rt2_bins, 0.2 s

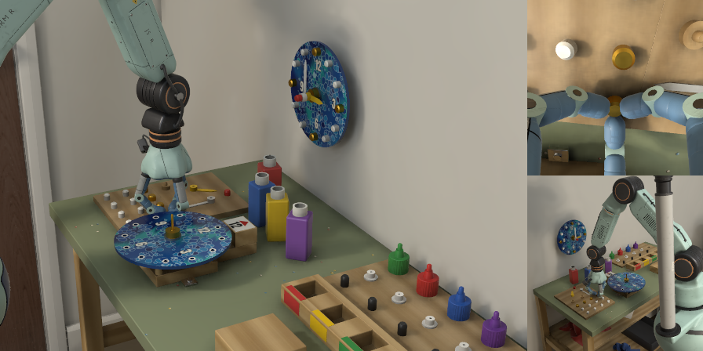R 410 101 19, 1 0 -100, 93 -37 1, 10, tips 0 -14 133, 11 7 133, -11 6 133. Base. Camera -145 -1325 779, 43 81 -41, 88 -47 1

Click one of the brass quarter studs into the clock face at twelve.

0 128 128 130 128 128 128 255 128 128 128 128 128 128 128 128 128 128 128 128
